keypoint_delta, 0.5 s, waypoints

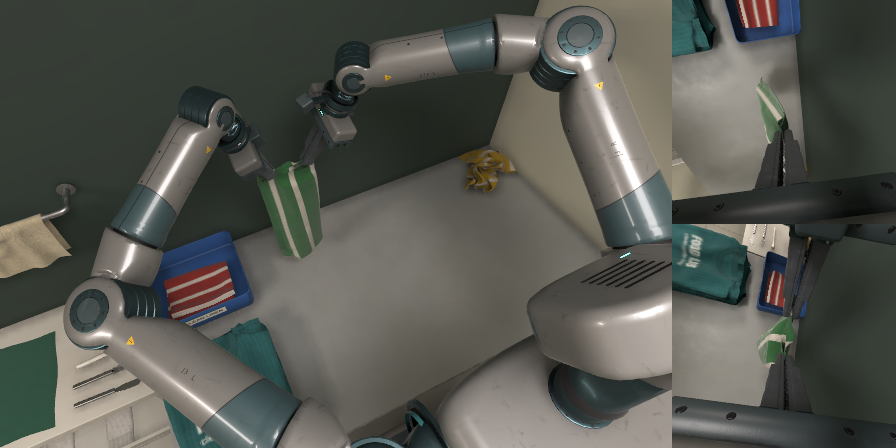R -87 631 674, -41 91 11, -40 -29 87, 3. L -172 637 638, 20 91 37, -40 -27 88, 4. Base. Camera 1119, -3 79 61, 100 4 0

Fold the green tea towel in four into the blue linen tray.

R504500502499498504503500496 L504499502500503495496500503 B500531500
